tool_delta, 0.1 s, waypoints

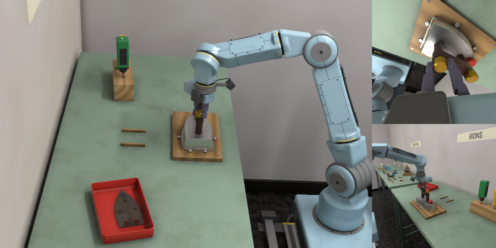R 117 1026 1573, 1 100 0, -66 0 75, 23. Base. Camera 1165, 3 56 83, 100 -6 0

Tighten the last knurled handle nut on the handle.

R505501500499500529477 B500500500
